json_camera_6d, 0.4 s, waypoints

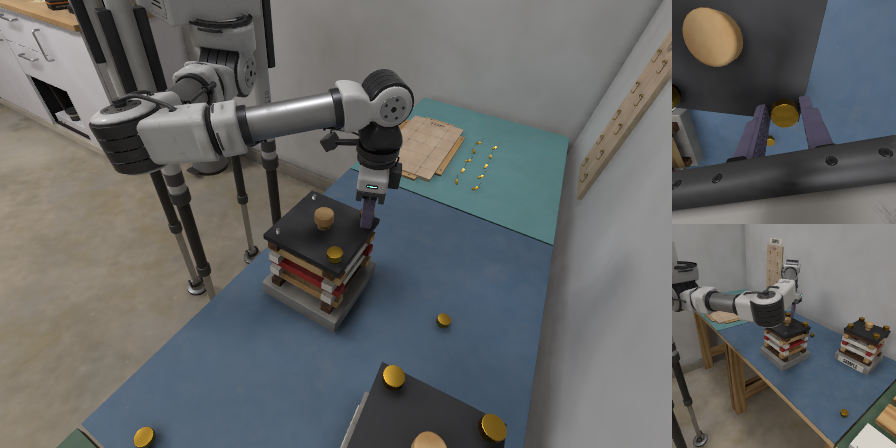R 60 -19 631, -5 72 69, 16 -67 72, 34. Base. Camera 613, 6 -72 -69
{"arm": {"position": [0.060, -0.019, 0.631], "rotation": [-0.985, -0.152, 0.083, 0.165, -0.675, 0.719], "gripper": 0.034}, "base": [0.000, 0.000, 0.000]}

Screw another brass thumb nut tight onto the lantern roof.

{"arm": {"position": [0.060, -0.019, 0.632], "rotation": [-0.984, -0.155, 0.086, 0.169, -0.674, 0.719], "gripper": 0.020}, "base": [0.000, 0.000, 0.000]}
